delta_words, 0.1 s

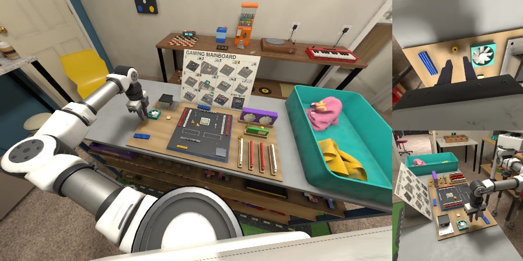R -270 482 490, 1 100 0, 18 0 98, 26. Base. Camera 1370, 0 77 63, 100 0 0

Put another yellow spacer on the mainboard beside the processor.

R left 18 down 12 away 2 ccw 1 tipleft 1 B500500500
